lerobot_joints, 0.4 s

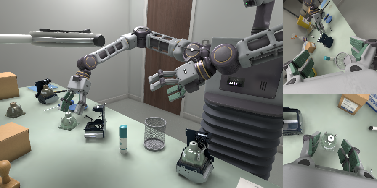R joints 31 107 -49 99 122 -37 -33, 529 -625 68, 57 16 -80, 28 -96 0, 66. L joints 126 14 -116 113 -92 8 -2, 429 -246 209, 15 -83 -54, -86 17 -49, 112. Torso joints 318. Camera 982 39 397, -79 -52 -31, -56 83 3
{"right_j1.pos": 30.7, "right_j2.pos": 107.2, "right_j3.pos": -49.4, "right_j4.pos": 99.2, "right_j5.pos": 122.1, "right_j6.pos": -37.4, "right_j7.pos": -32.8, "right_grip.pos": 59, "left_j1.pos": 126.2, "left_j2.pos": 13.6, "left_j3.pos": -115.9, "left_j4.pos": 113.3, "left_j5.pos": -92.4, "left_j6.pos": 7.8, "left_j7.pos": -1.9, "left_grip.pos": 100, "t1.pos": 317.8}

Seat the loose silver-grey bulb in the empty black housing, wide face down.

{"right_j1.pos": 33.8, "right_j2.pos": 104.1, "right_j3.pos": -50.4, "right_j4.pos": 94.2, "right_j5.pos": 127.1, "right_j6.pos": -44.0, "right_j7.pos": -45.4, "right_grip.pos": 59, "left_j1.pos": 115.1, "left_j2.pos": 13.4, "left_j3.pos": -108.6, "left_j4.pos": 112.7, "left_j5.pos": -121.9, "left_j6.pos": 18.5, "left_j7.pos": 26.7, "left_grip.pos": 100, "t1.pos": 318.1}
